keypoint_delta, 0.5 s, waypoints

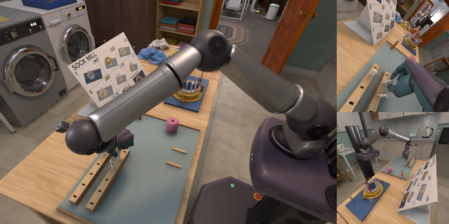R -137 527 369, 0 100 0, 33 0 95, 4, tips 15 33 124, 16 61 125, 6 43 74, -10 40 66, -21 39 59. Base. Camera 624, 5 67 74, 100 -7 0

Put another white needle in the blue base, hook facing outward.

R501499501501500505498500497t500504500i500494500m500500500r500500500l499500499 B500500500
